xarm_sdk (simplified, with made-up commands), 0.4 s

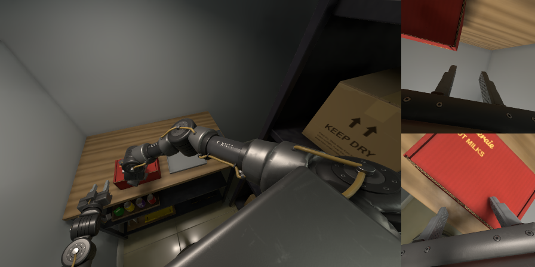R 605 55 102, 47 6 -88, 61 -74 28, 81. L 622 225 142, 94 -17 -31, 17 99 -2, 44. Base. Head -31 46. Camera 119 -41 813, 60 -36 -72, -51 -86 0
right.set_servo_cartesian([605.1, 55.0, 102.2, 162.4, -22.9, 46.6])
right.set_gripper_position(623)
left.set_servo_cartesian([622.3, 225.3, 142.2, -175.5, 72.0, 174.6])
left.set_gripper_position(342)
base.move(0.0, 0.0, 0.0)
head.move(-31.0, 46.0)

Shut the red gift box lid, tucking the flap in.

right.set_servo_cartesian([605.3, 55.1, 114.9, 162.7, -22.9, 46.5])
right.set_gripper_position(619)
left.set_servo_cartesian([622.5, 225.4, 141.9, -175.5, 72.0, 174.6])
head.move(-30.8, 46.1)
